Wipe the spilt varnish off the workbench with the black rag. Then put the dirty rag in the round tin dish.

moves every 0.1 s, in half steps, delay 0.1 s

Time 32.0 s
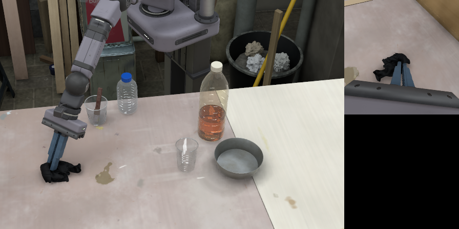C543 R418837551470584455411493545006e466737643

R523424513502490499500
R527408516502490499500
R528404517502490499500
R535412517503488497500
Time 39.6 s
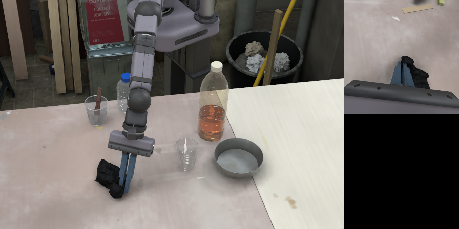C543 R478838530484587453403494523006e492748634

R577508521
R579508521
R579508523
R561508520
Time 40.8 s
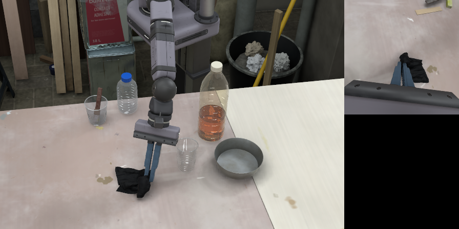C543 R489825536486588455402494519006e498733638

R432416511504492499500
R421424512504492499500
R413436514504492501500
R403452517504492501500
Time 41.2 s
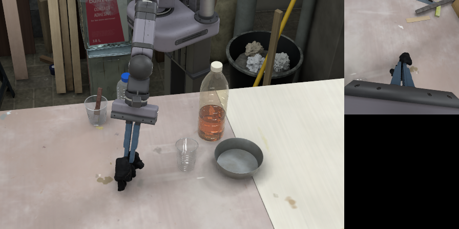C543 R472810539489589457401494512006e489725643

R397466517504494501500
R393478516504494501500
R397492517506494502500
R423518515504494501500
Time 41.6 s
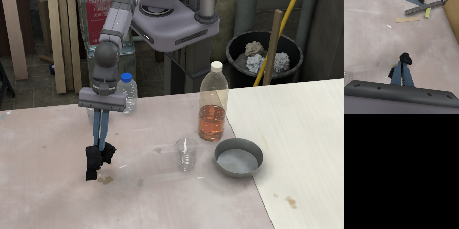C543 R452805542490591459401493508006e478726644

R459544511502494501500
R505560506
R539564501
R556566500
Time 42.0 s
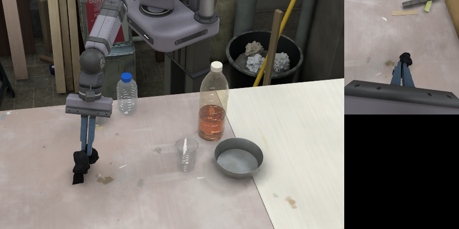C543 R450817544492591459400493505006e477729643

R557566498
R555566497
R555566497
R552560499
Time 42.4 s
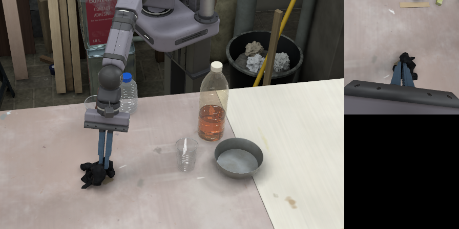C543 R463831543491591459400493506006e482733640

R546552507
R530534538
R520516575
R513508596
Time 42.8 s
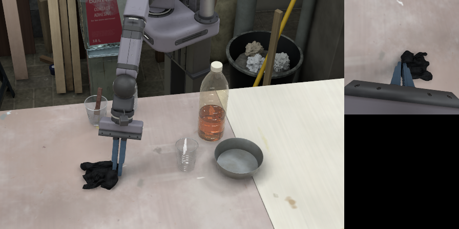C543 R470838551491590458400492505006e485728641

R512508587
R510508522
R507508454
R507506414
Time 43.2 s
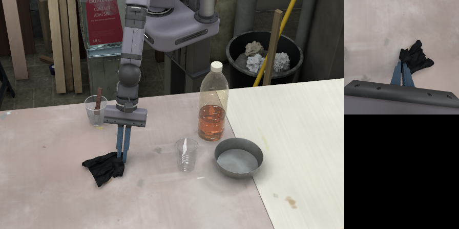C543 R472838556491590458400492505006e486724643

R507506406
R507506414
R505506426
R503506440
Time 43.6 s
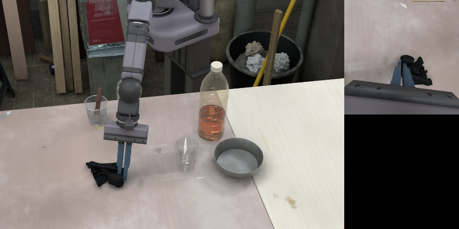C543 R474839537491591460400492506006e487741636

R505506485
R505506533500500500500
R507506562
R508506586
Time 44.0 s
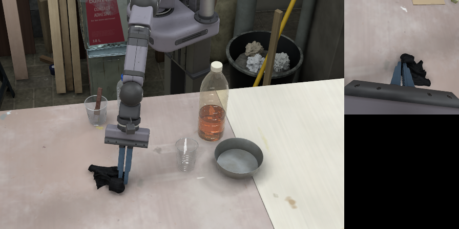C543 R475839542491591459400492506006e488736637

R510506599
R510508601
R510508580
R507508512
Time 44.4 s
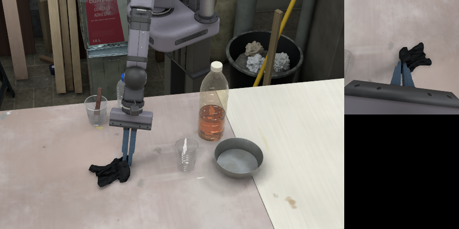C543 R477838561491590458400492505006e489721645

R505506447
R508506411
R506506402
R505506414
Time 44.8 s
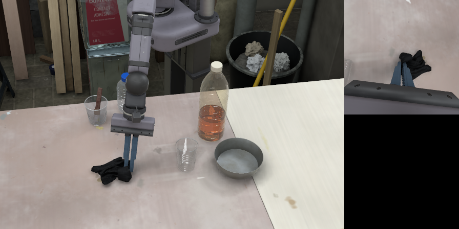C543 R478839546491591460400492506006e490733639

R503506426
R506506452
R506506500
R506506542
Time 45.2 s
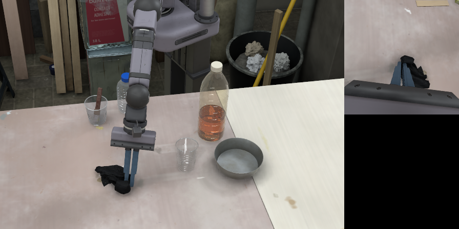C543 R479839537490591460400492506006e490743635

R508506571
R510506593
R509508603
R508508600
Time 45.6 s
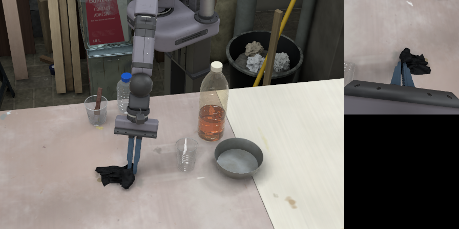C543 R481838554491590458400492505006e491725642

R506508556
R507508483
R506508429
R507506404
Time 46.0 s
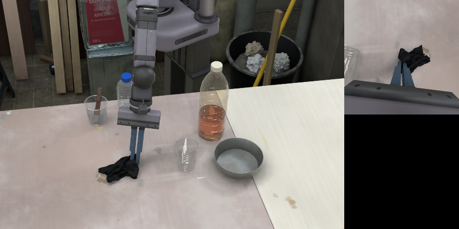C543 R483839551491591459400492506006e492726642

R505506406
R505506418
R504506430
R505506470
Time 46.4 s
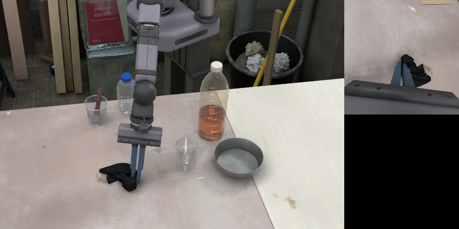C543 R484839536491591460400492506006e493744635

R506506523
R507506561
R508506586
R508508598
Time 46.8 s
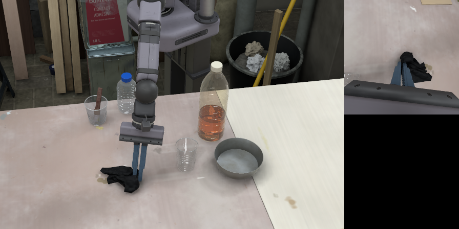C543 R485838546491591459400492506006e493732639

R510508601
R510508586
R506508521
R503508453
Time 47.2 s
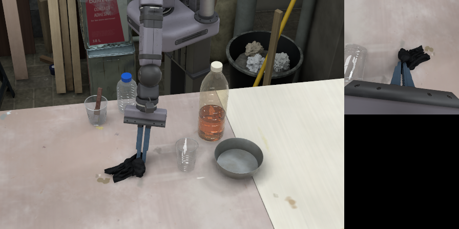C543 R487838560491590458400492506006e494721644

R505506412
R506506402
R507506412
R506506424
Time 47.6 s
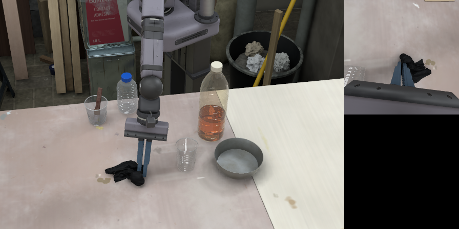C543 R489839542491591460400492506006e495737637

R511506441
R534506470
R557506496
R569506508
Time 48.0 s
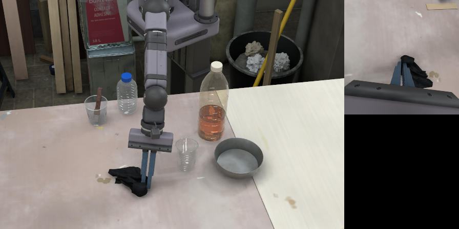C543 R495839535490591460400492506006e499746634

R562506510501500498500
R536506506
hold
hold
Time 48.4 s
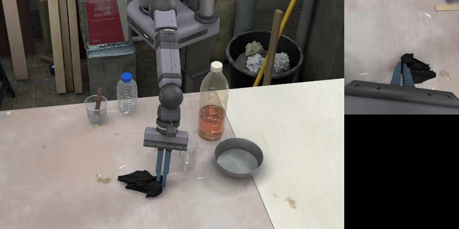C543 R503839536491591459400492506006e502744635

R493492502
R482474503500498500500
R465446500496496501500
R452426500496496501500
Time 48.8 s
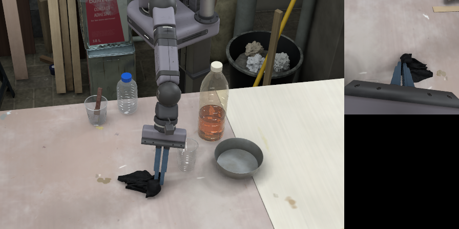C543 R499833536491590458400492504005e500739636

R441416501496496501500
R434420504496494501500
R426428503496494501500
R418436503496496501500
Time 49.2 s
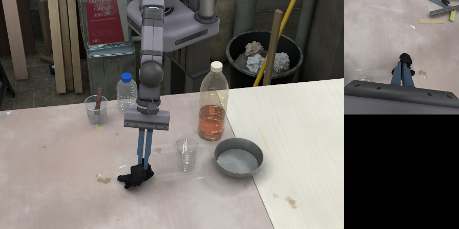C543 R485816536492589454400492501005e493727641

R410450502496496501500
R403460503497496503500
R399472503497496503500
R397482503496496501500
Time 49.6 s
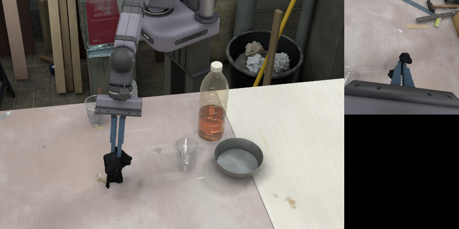C543 R465807537493587452400491498005e483724644

R395490502496496501500
R402498500496496501500
R436524498496496501500
R478552496498498501500
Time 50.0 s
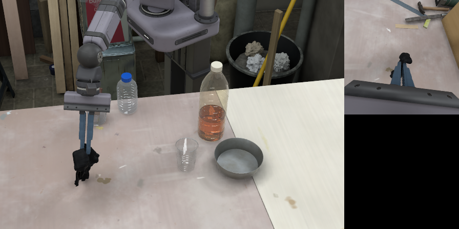C543 R445807537495586449401491495005e473729644

R517564492
R540566491
R551562490
R550566492
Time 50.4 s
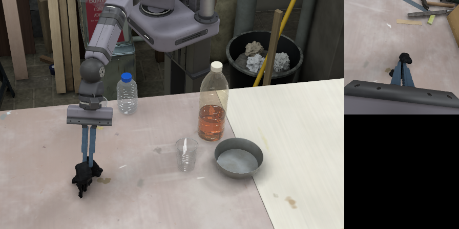C543 R452821535494586449401490495005e476734641

R550564492
R548564491
R544556492
R540550499
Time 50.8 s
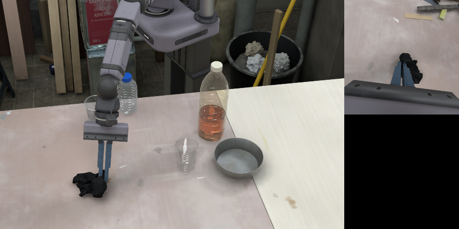C543 R462835534494586449401490495005e480740637

R524532530
R512516564
R504510585
R504510578
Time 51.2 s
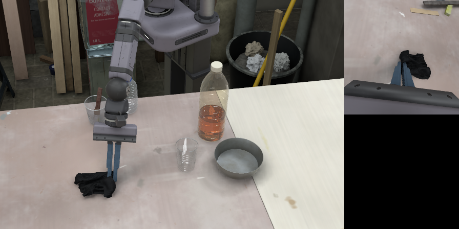C543 R466838546494585447401490495006e482731641

R510510524
R517510463
R522510425
R521508414
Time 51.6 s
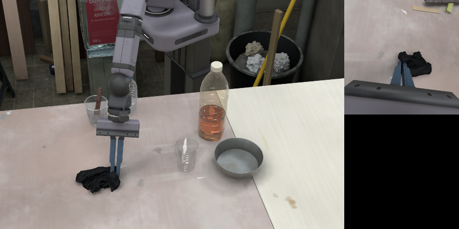C543 R469838541494585448401490495006e483734639

R518508418
R500502500
hold
hold
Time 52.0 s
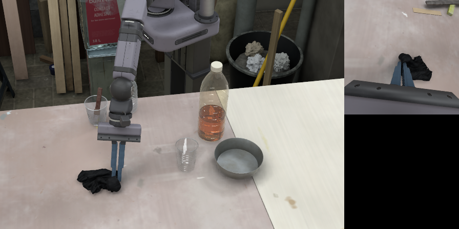C543 R469838540494585448401490495006e484734639

hold
hold
R503502490501500498500
R511502470502504492500
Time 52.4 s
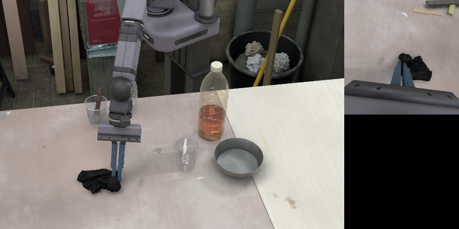C543 R469838539494585448401490495006e484735639

R517502451503506488500
R521502442504504487500
R520502462502504486500
R510502509502506486500
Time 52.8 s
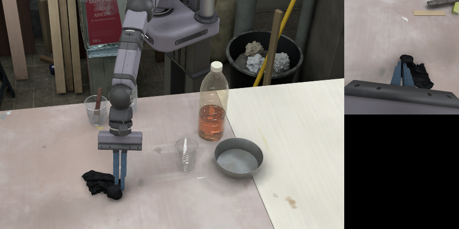C543 R473838530500587451400499499006e484748635

R504502549501504490500
R500502569502502494500
R499502573
R499502568
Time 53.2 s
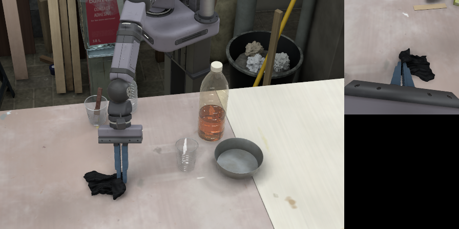C543 R474838542503587451400504501006e483734639

R501502546
R507502506
R511502470
R515502450
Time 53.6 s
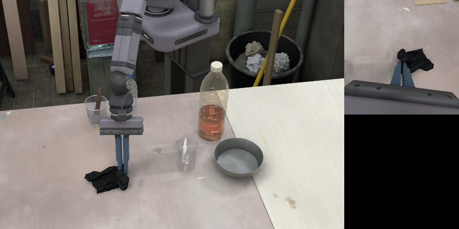C543 R475838545503587452400504501006e483731640

R515502442
R516502440
R515504444
R512504451
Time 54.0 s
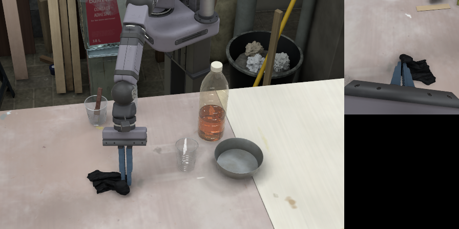C543 R478838533503588452400504501006e485743636

R511504476
R508504517
R504502551
R502502570
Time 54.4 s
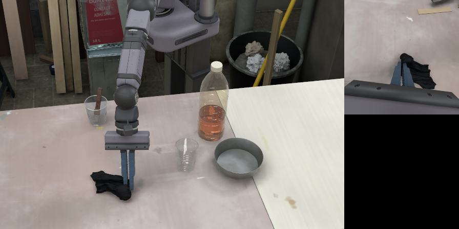C543 R479838535503587452400504501006e486740636

R499502573
R500502569
R503502547
R507502506
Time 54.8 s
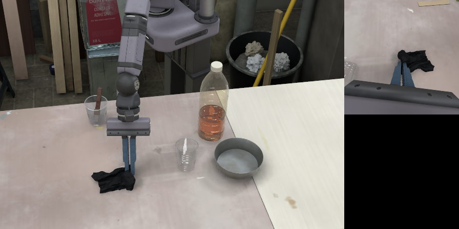C543 R479838549503587451400504501006e486727642

R509502469
R513502450
R515502442
R516502440
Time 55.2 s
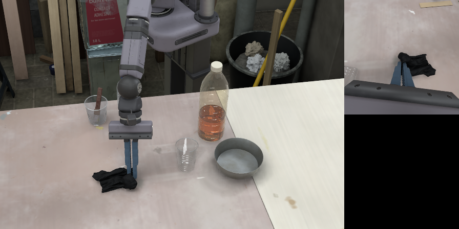C543 R482838540503588452400504501006e487735638

R514502446
R514502452
R511502476
R505502518
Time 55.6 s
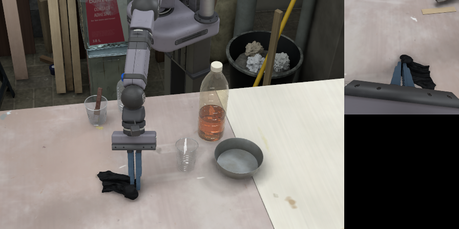C543 R485838531503588452400504501006e489745635

R502502551
R500502569
R500502571
R501502567
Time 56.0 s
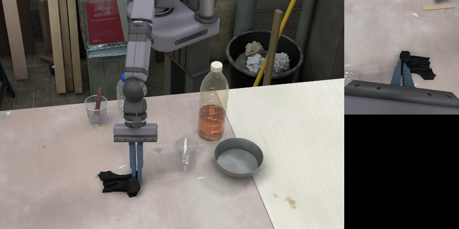C543 R485838545503587451400504501006e489731640

R511502549
R526502518
R540500493
R546500484
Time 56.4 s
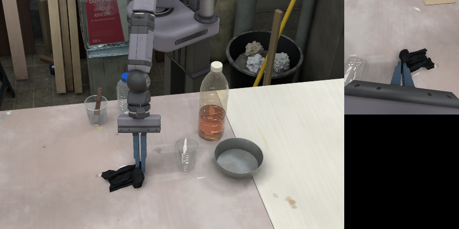C543 R490838549503587452400504501006e491726642

R546500484
R544500484
R537500486
hold
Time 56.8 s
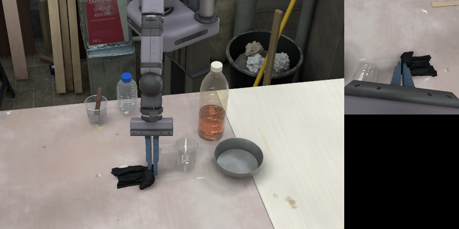C543 R499838546503588452400504501006e496728641

hold
hold
hold
R502482499
